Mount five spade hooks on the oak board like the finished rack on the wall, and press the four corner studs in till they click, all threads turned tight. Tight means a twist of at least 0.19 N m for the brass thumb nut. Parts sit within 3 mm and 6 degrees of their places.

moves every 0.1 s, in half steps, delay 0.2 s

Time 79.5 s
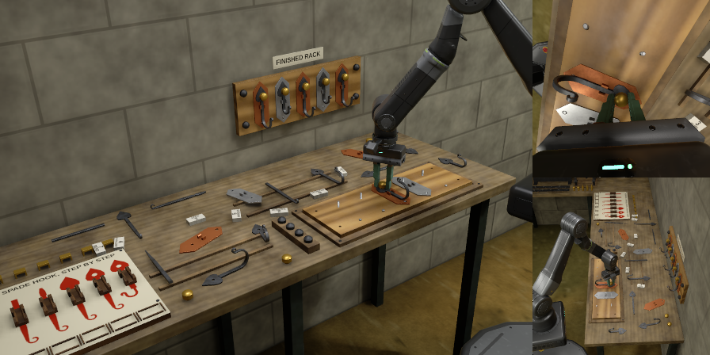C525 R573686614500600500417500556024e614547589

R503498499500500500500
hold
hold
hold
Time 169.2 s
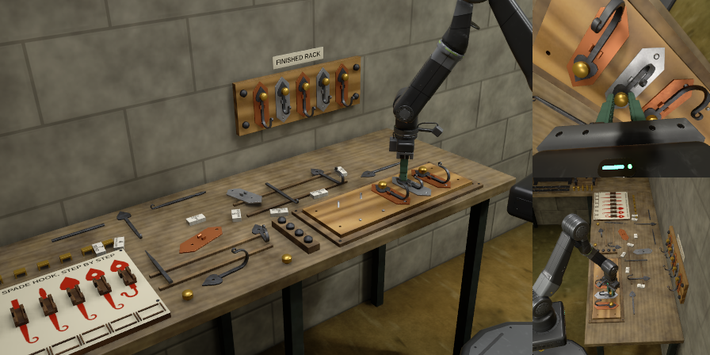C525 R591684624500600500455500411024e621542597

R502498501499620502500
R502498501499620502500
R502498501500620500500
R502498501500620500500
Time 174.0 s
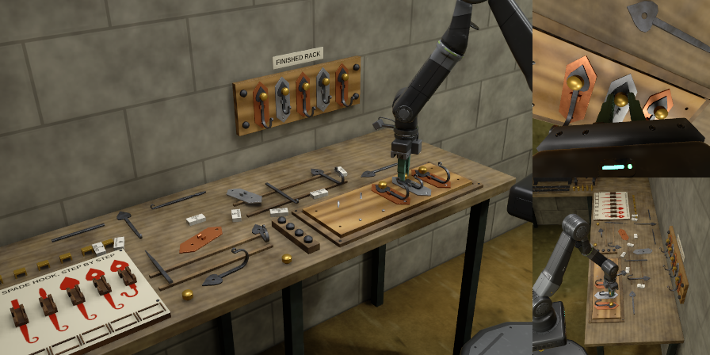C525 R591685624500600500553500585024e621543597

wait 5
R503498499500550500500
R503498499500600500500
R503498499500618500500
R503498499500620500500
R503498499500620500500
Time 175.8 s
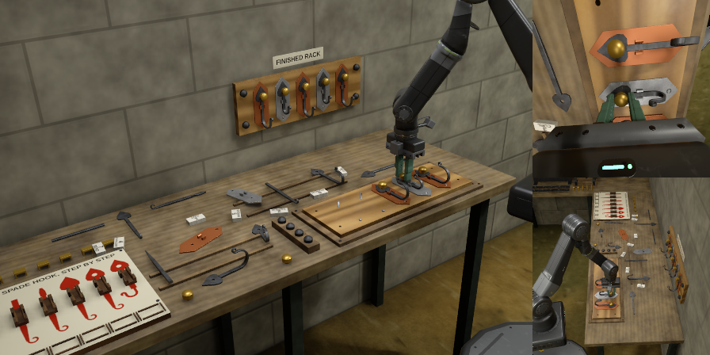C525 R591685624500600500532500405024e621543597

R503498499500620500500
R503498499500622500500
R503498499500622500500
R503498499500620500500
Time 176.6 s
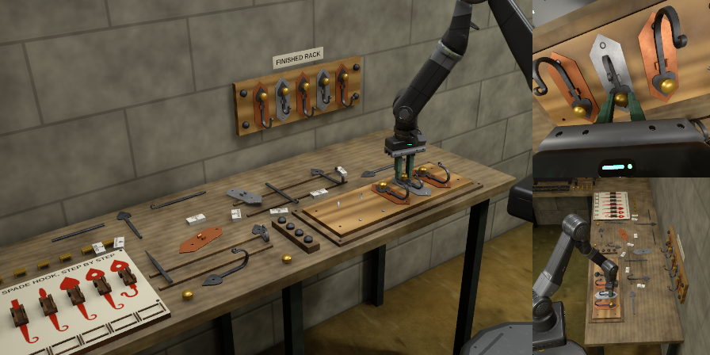C525 R591685624500600500400500491024e621543597

R503498499499620502500
R503498499499620502500
R503498499500620500500
R503498499500620500500
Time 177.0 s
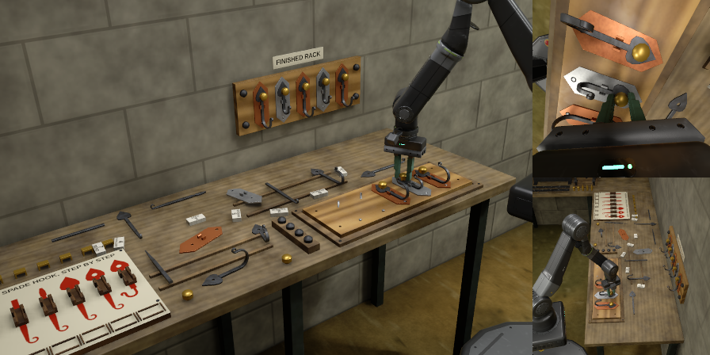C525 R591685624499600500431500572024e621543597

R503498499500612500508
R503498499500570500500
R503498499500526500500
hold
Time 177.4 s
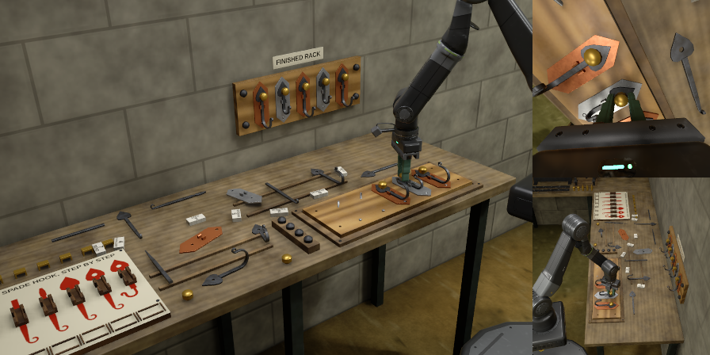C525 R591685624500600500507500600024e621543597

R503498499500490500500
R503498499500448500500
R503498499500406500500
R502498501500386500500
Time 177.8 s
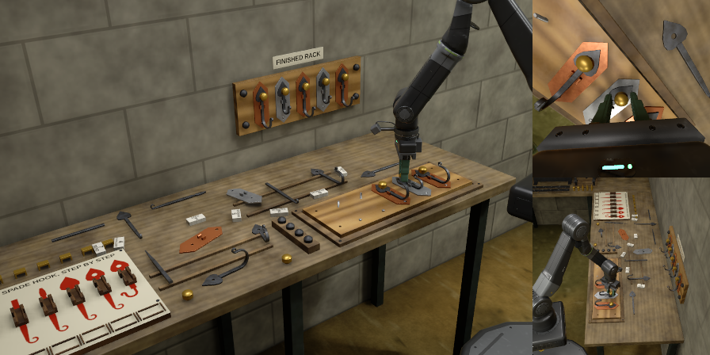C525 R591685624500600500504500600032e621542597

R502500501500380500500
R503500499500380500500
R503498499500380500500
R501498498500380500500
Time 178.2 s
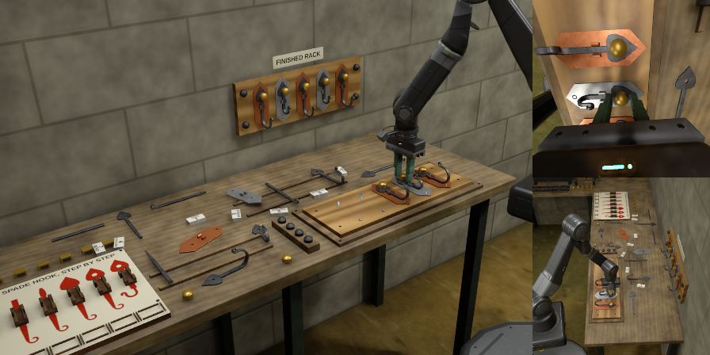C525 R591685624500600500428500569032e620543597

R501498498500380500500
R503498499500380500500
R502498501500380500500
R502498501500380500500
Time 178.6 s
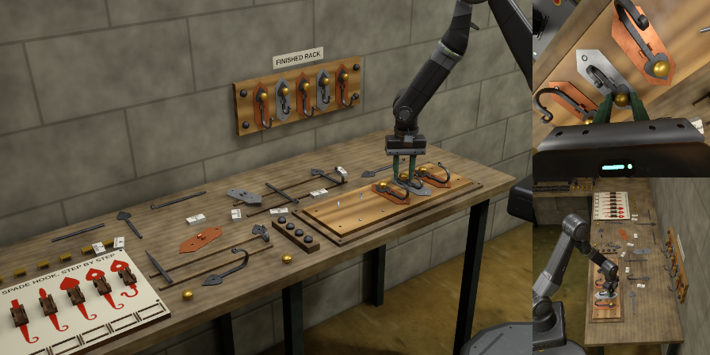C525 R591685624500600500401500486032e621543597

R503500499500380500500
R503500499500380500500
R503498499500380500500
R503498499500380500500
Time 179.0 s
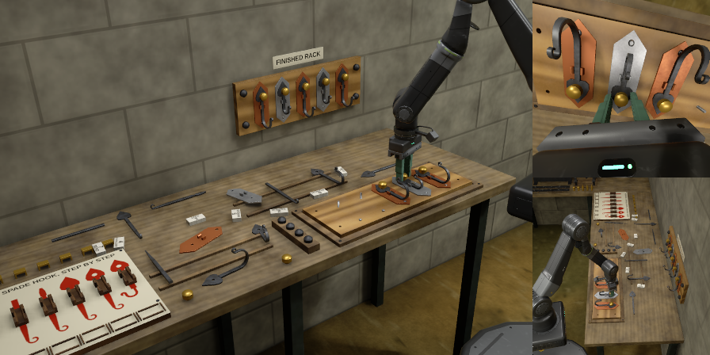C525 R591685624500600500449500414032e620543597

R503498499500382500500
R503498499500382500500
R502498501502380501500
R502498501502380501500
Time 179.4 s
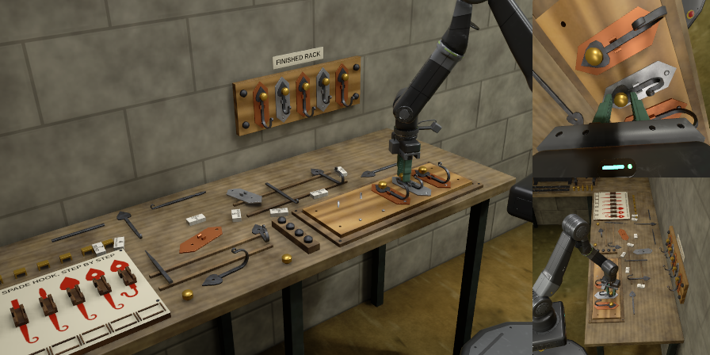C525 R591685624500600500535500406032e621543597

R501498498500380500500
R501498498500380500500
R503500499500380500500
R503500499500380500500
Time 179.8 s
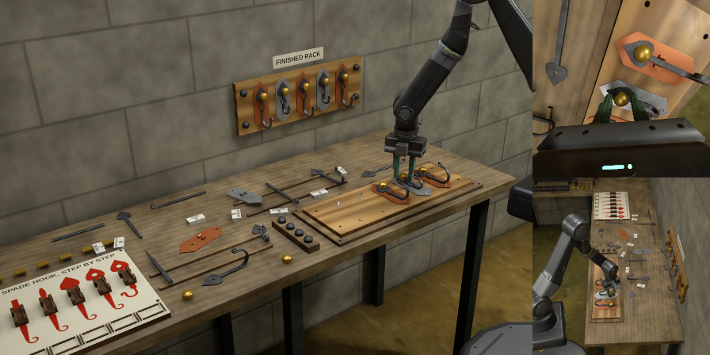C525 R591685624500600500595500469032e621543597

R503498499500380500500
R503498499500380500500
R503498499500388500489
R502498501500430500500
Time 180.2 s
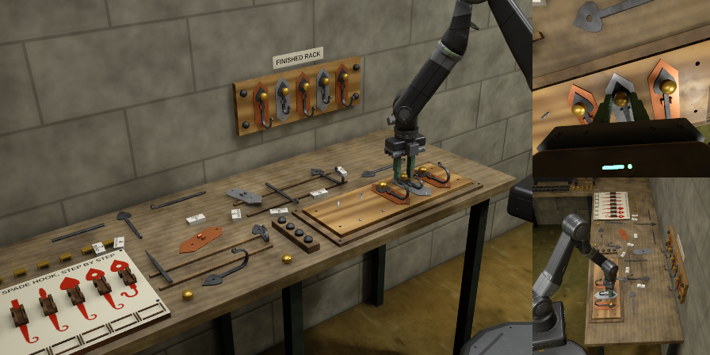C525 R591685624500600500584500555032e620543597

hold
R503498499499496502500
hold
hold
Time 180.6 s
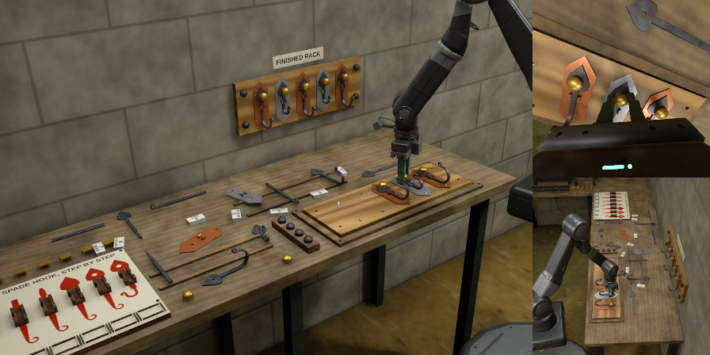C525 R591685624500600500554500584024e621543597

R503500499500550500500
R503500499500600500500
R503500499500620500500
R503500499500620500500
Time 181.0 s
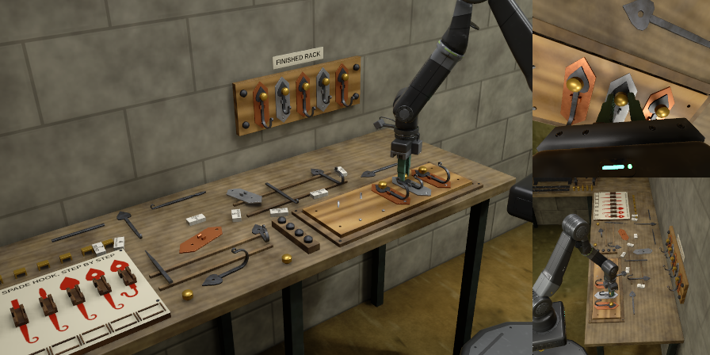C525 R591685624500600500573500569024e621543597

R503500499500620500500
R503500499500620500500
R503500499500620500500
R503500499500620500500
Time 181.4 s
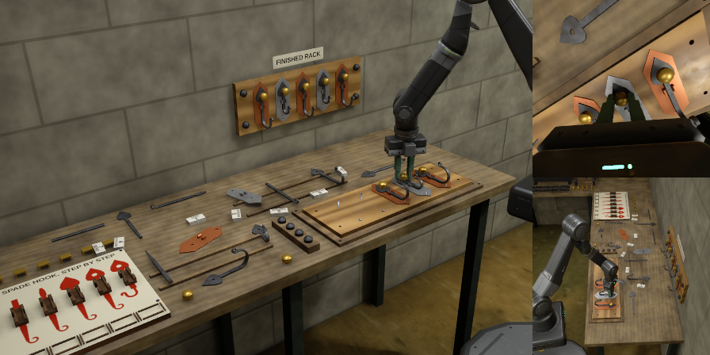C525 R591685624500600500599500486024e621543597

R503500499500620500500
R503500499500620500500
R504500500499620502500
R504500500499620502500
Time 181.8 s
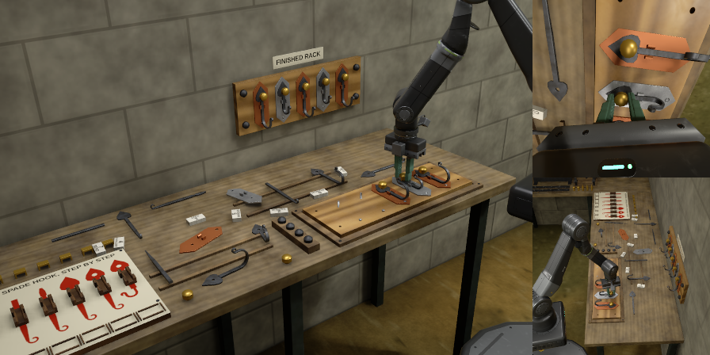C525 R591685624500600500551500414024e620543597

R504500500498622499500
R503500499498622499500
R503500499500620500500
R503500499500620500500
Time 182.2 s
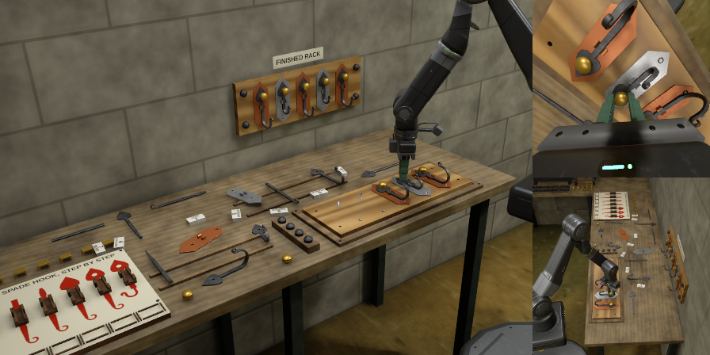C525 R591685624500600500464500407024e620543597

R504500497500620500500
R504500497500620500500
R503500499499620502500
R503500499499620502500
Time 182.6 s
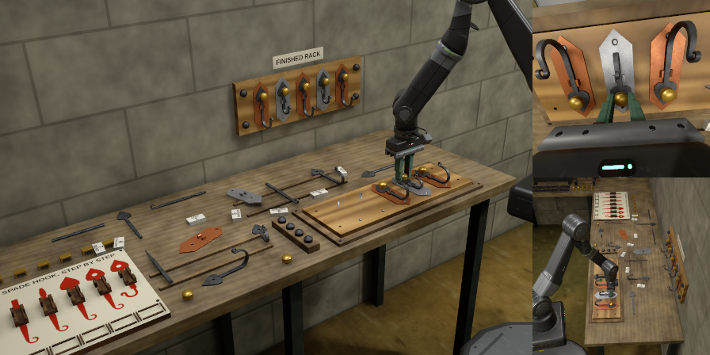C525 R591685624500600500405500470024e620543597

R503500499500620500500
R503500499500620500500
R503500499499620502500
R503500499499620502500
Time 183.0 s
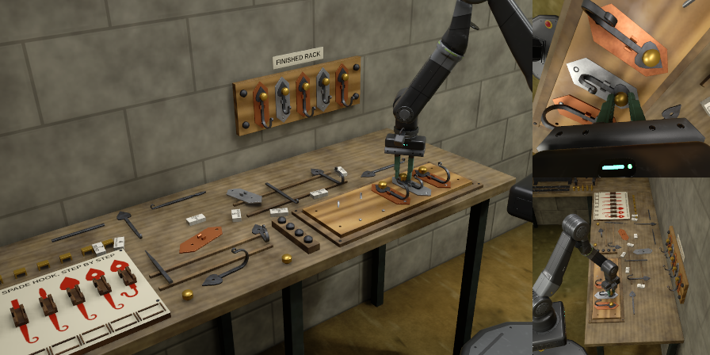C525 R591685624500600500417500556024e620543597

R503500499500620500500
R503500499500612500508
R503500499500570500500
R503500499500526500500
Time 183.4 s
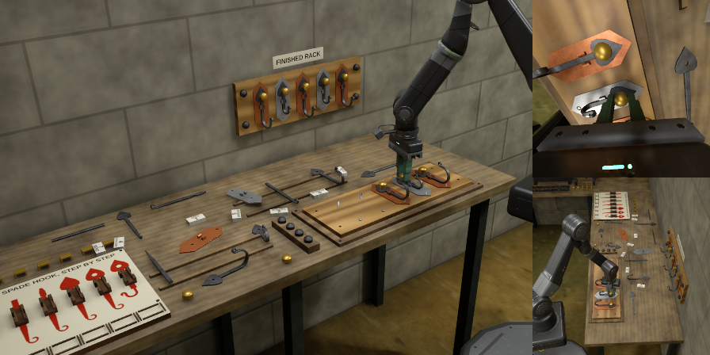C525 R591685624500600500491500600024e620543597

hold
hold
hold
R501498498499492502500
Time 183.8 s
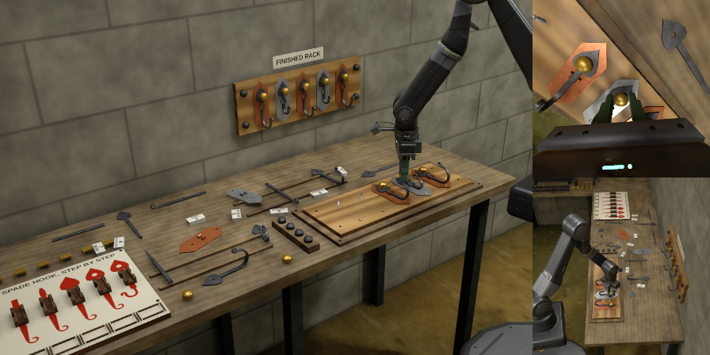C525 R591685624500600500512500599032e620543597

R501498498500450500500
R502498501500404500500
R502498501500384500500
R503498499500382500500
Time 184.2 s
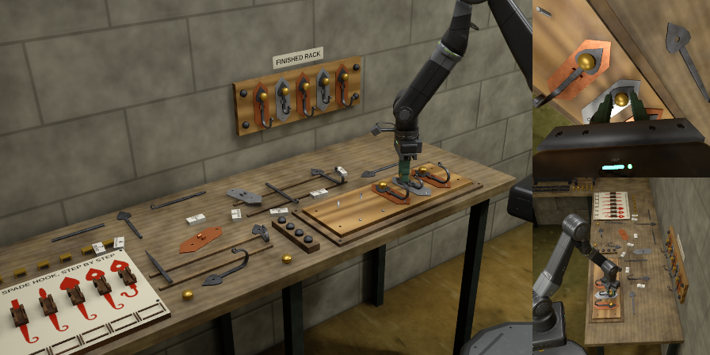C525 R591685624500600500487500599032e620543597

R503498499500380500500
R503498499500380500500
R503498499500380500500
R503498499500380500500
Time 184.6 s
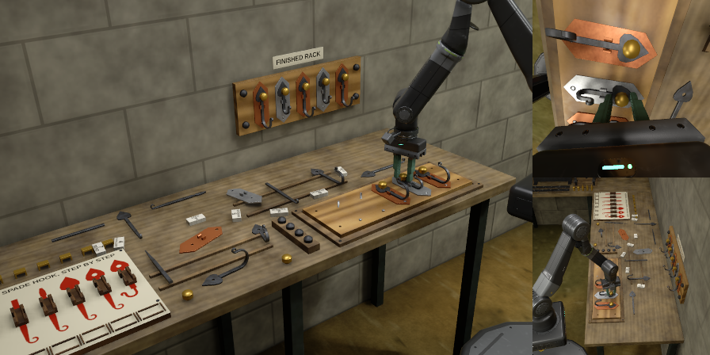C525 R591685624500600500415500552032e620543597

R502500501500380500500
R502500501500380500500
R501498498500380500500
R501498498500380500500
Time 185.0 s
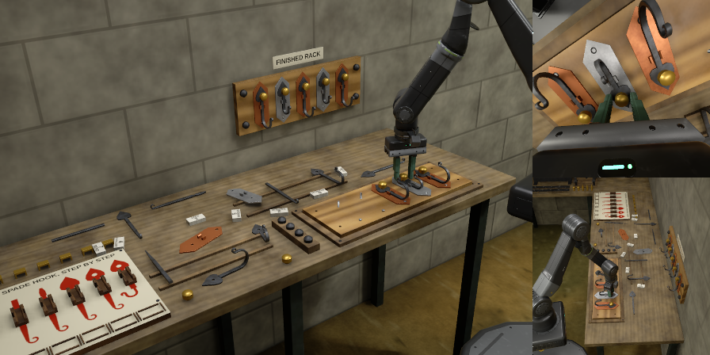C525 R591685624500600500406500466032e620543597

R503498499500380500500
R503498499500380500500
R503498499500380500500
R503500499500380500500
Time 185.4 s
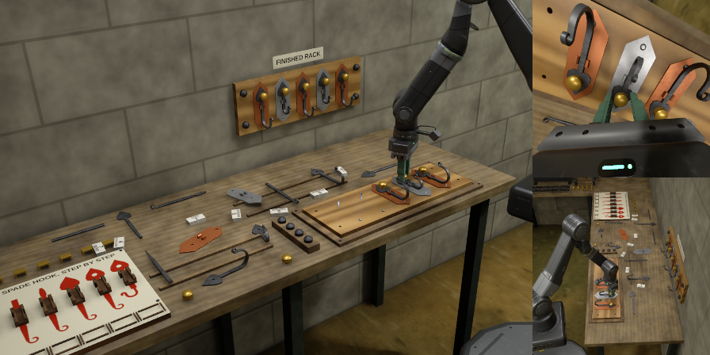C525 R591685624500600500468500405032e620543597

R502500501500382500500
R502498501500382500500
R503498499500380500500
R503498499500380500500
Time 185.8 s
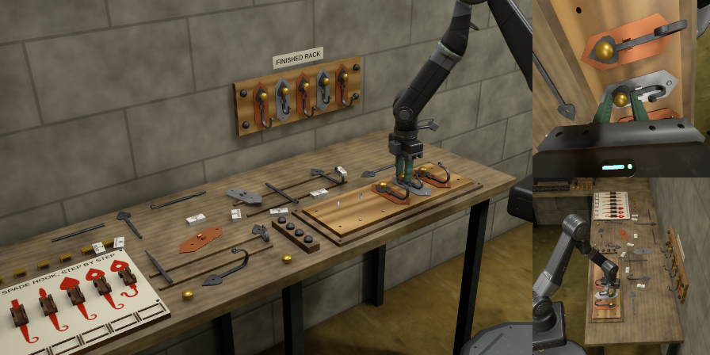C525 R591685624500600500554500416032e620543597

R503498499502380501500
R503498499501380503500
R503498499500380500500
R502498501500380500500
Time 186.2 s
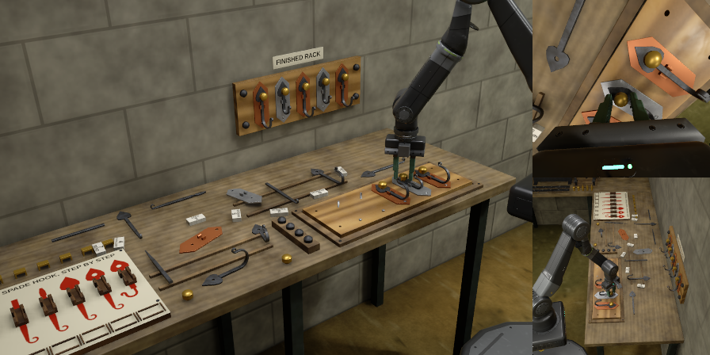C525 R591685624500600500599500490032e620543597

R500500500500380500500
R503500499500388500489
R503498499500430500500
hold
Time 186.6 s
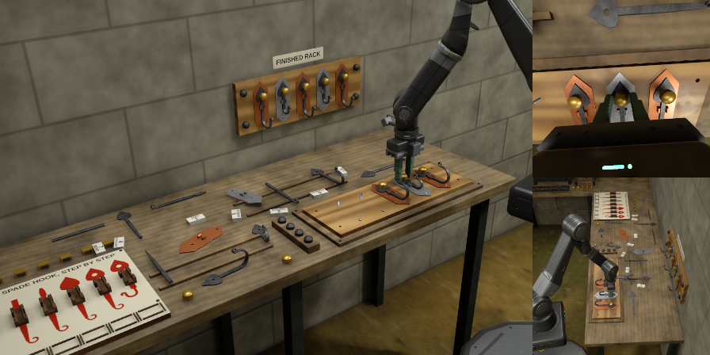C525 R591685624500600500570500571032e620543597

R503498499500496500500
hold
hold
hold
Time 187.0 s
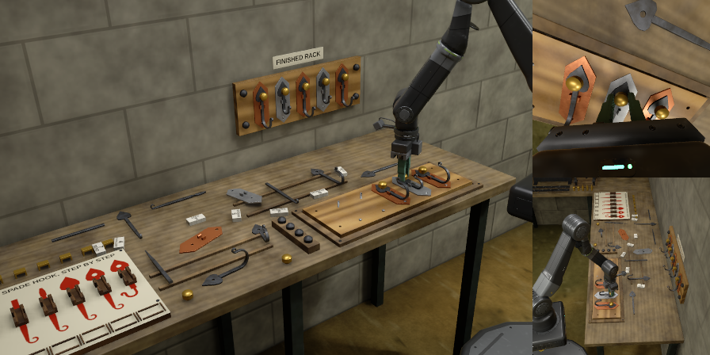C525 R591685624500600500554500584024e620543597

hold
R503498499500550500500
R503500499500600500500
R502500501500618500500
R502500501500620500500
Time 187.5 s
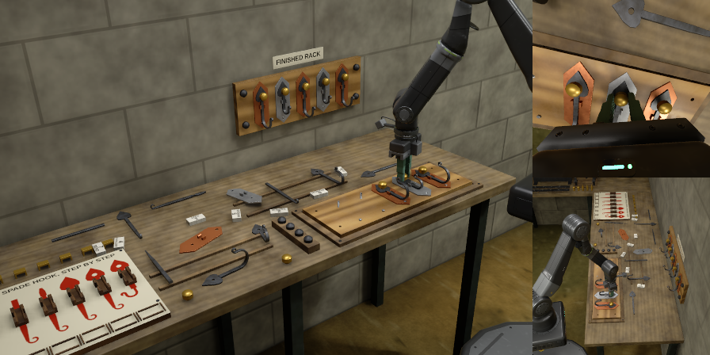C525 R591685624500600500580500559024e620543597

R502500501500620500500
R502500501500620500500
R503500499500620500500
R504500500500620500500
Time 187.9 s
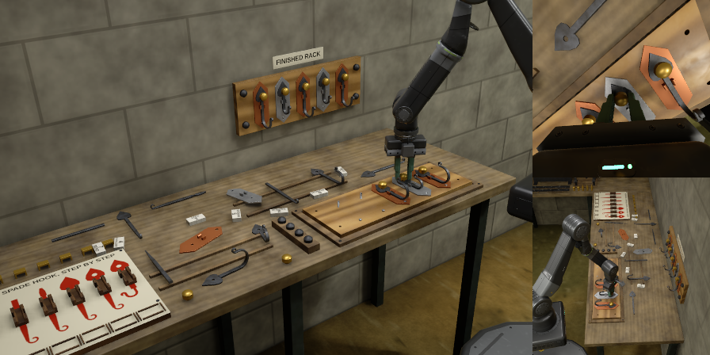C525 R591685624500600500597500474024e620543597

R504500500500620500500
R504500500500620500500
R504500500500618500500
R504500500500618500500
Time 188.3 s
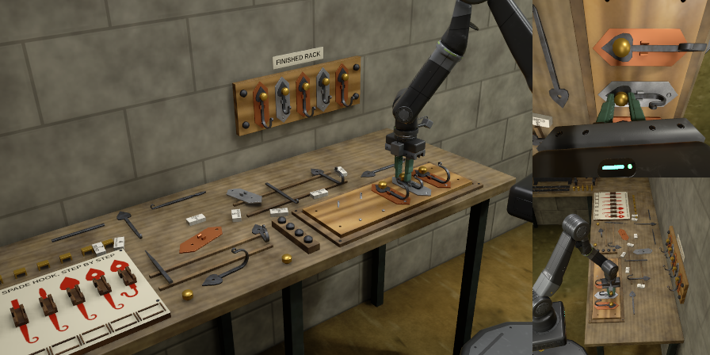C525 R591685624500600500540500408024e620543597

R505500498500620500500
R505500498500620500500
R505500498500620500500
R505500498498620499500
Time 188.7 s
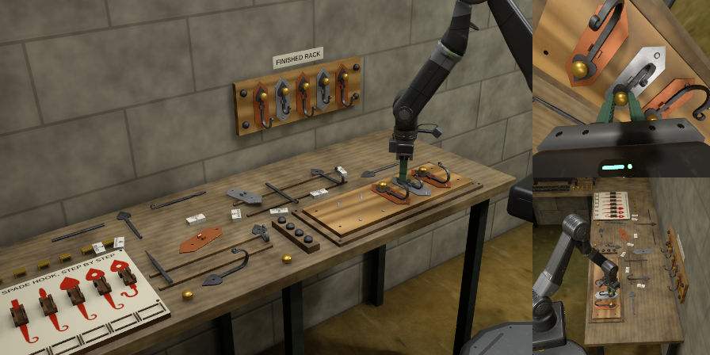C525 R591685624499600500454500411024e620543597

R504500497498620499500
R504500497500620500500
R504500497500620500500
R504500497499620502500
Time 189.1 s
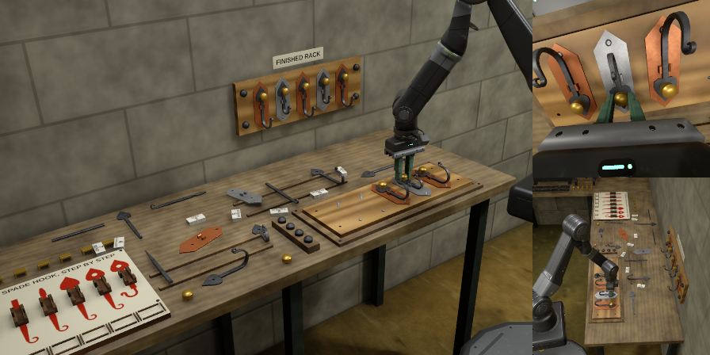C525 R591685624500600500402500480024e620543597

R504500497499620502500
R504500497498620499500
R504500497498620499500
R503500499499620502500
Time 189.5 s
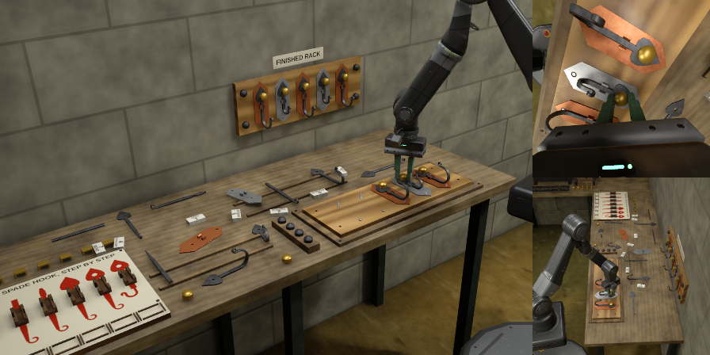C525 R591685624500600500423500564024e620543597

R501500498499620502500
R501500498500610500508
R501500498500570500500
hold
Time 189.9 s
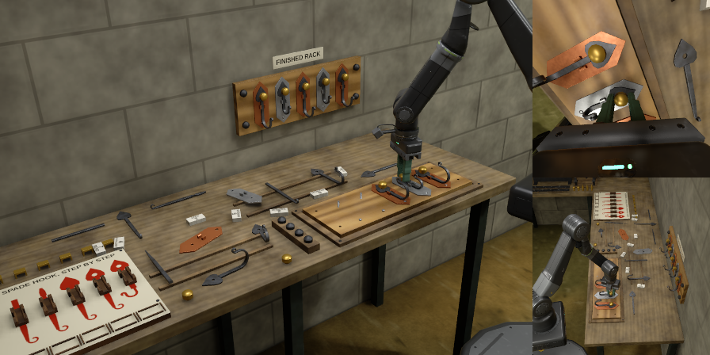C525 R591685624500600500500500600024e620543597

hold
R503498499500492500500
R503498499500454500500
R503498499500414500500
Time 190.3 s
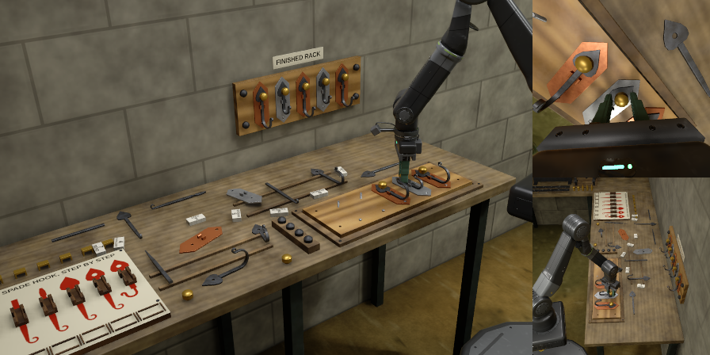C525 R591685624500600500509500600032e620543597

R502498501500394500500
R502498501500390500500
R503498499500390500500
R503500499500392500500
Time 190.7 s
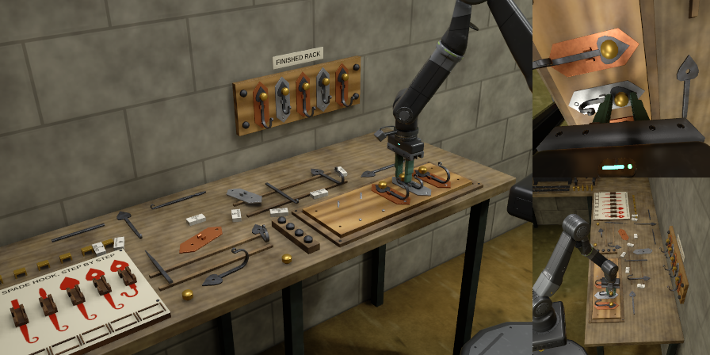C525 R591685624500600500441500581032e620543597

R503500499500392500500
R503498499500390500500
R501498498500390500500
R501498498500390500500
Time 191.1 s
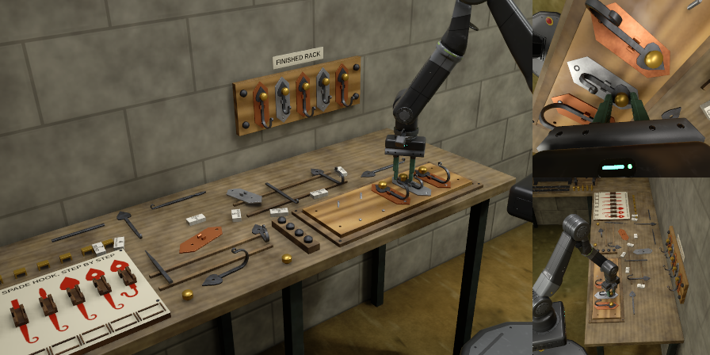C525 R591685624500600500401500512032e620543597

R502498501500390500500
R502498501500390500500
R503498499500392500500
R503500499500392500500
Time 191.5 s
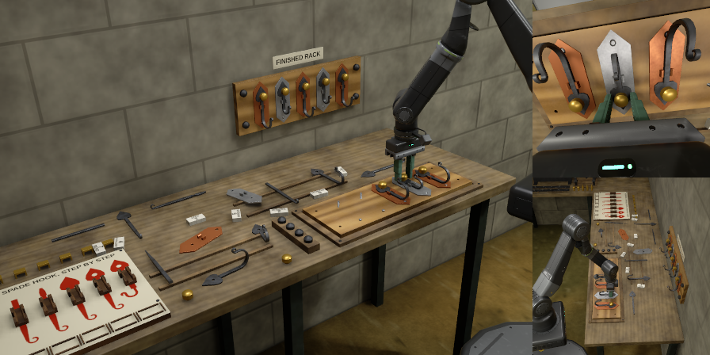C525 R591685624500600500424500435032e620543597

R503500499500390500500
R503498499500398500492
R503498499500436500500
R503498499500476500500
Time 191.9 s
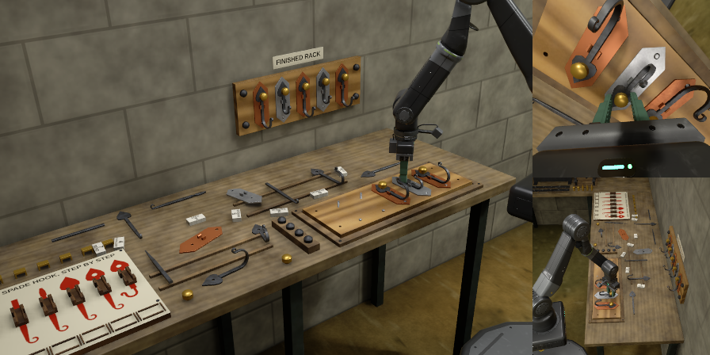C525 R591685624500600500493500400032e620543597

R502498501500496500492
R503498499500500500492
hold
R501498498499502502492
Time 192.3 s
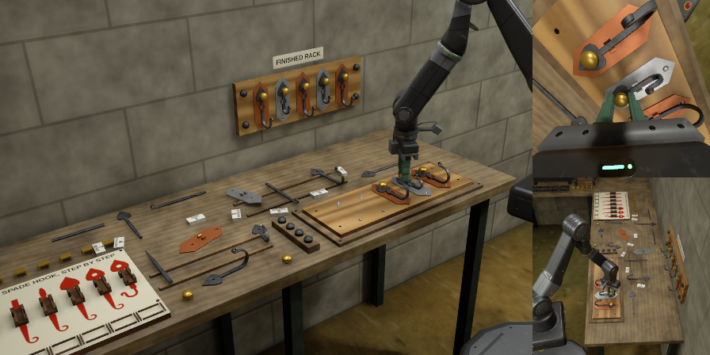C525 R591685624500600500503500400024e620543597

hold
R501498498500500500500
hold
hold
R503498499500544500500
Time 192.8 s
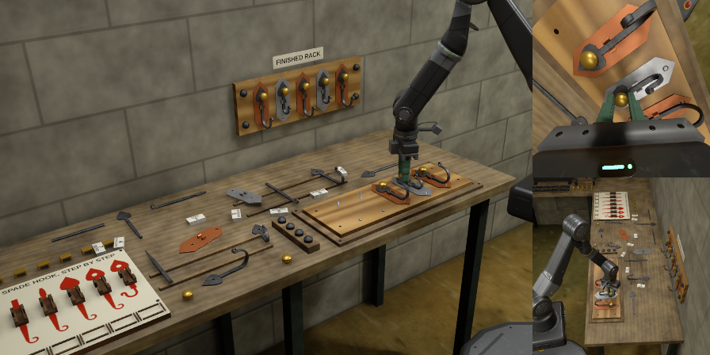C525 R591685624500600500503500400024e620543597

R503498499500586500500
R503498499500602500500
R503498499500604500500
R503498499500606500500
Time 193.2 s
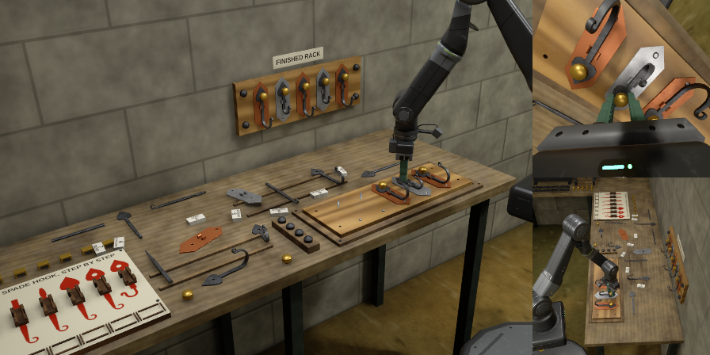C525 R591685624500600500454500411024e620543597

R503498499500606500500
R503498499500604500500
R503498499500600500500
R503498499500576500500
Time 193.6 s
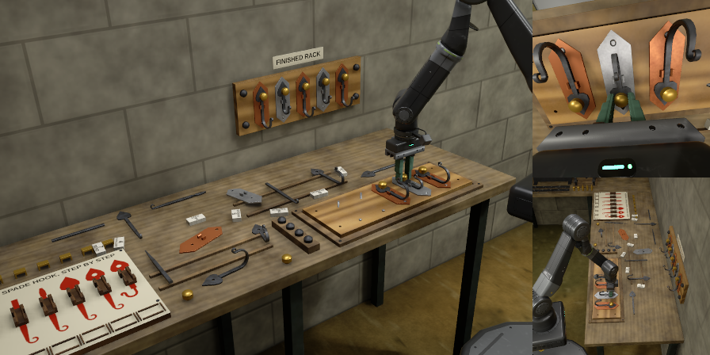C525 R591685624500600500405500470024e620543597

R503498499500550500500
R503498499500538500500
R503498499500534500500
R504498500500534500500
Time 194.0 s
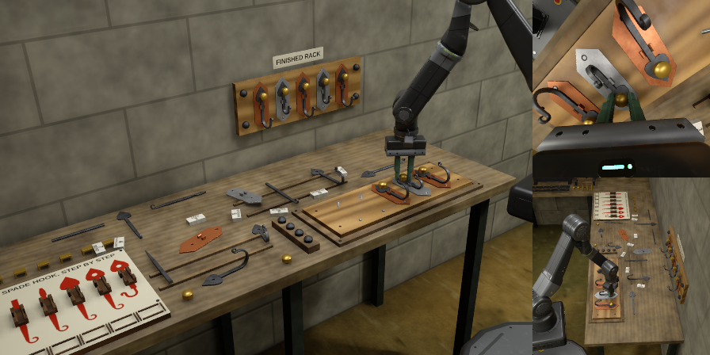C525 R591685624500600500401500514024e620543597

R504498500500534500500
R504498500500536500500
R504498500500536500500
R503498499500536500500
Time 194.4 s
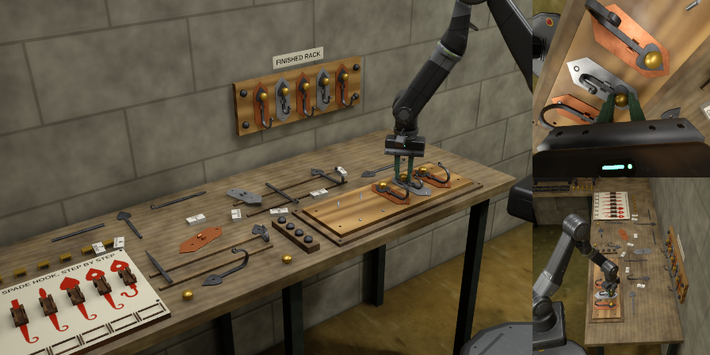C525 R591685624500600500408500539024e620543597

R503498499500534500500
R503498499500526500500
R503498499500496500500
hold
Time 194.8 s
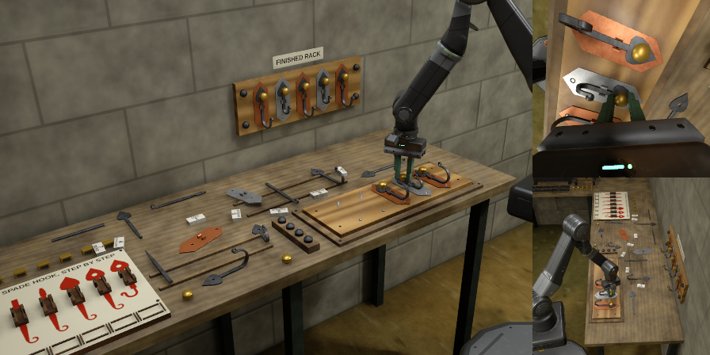C525 R591685624500600500419500559024e620543597

hold
hold
hold
R503498499500524500500
R503498499500552500500
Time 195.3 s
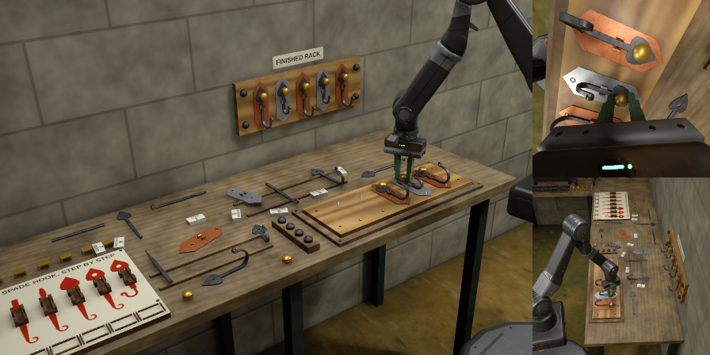C525 R591685624500600500416500555024e620543597

R503498499500564500500
R503498499500564500500
R503498499500564500500
R503498499500560500517
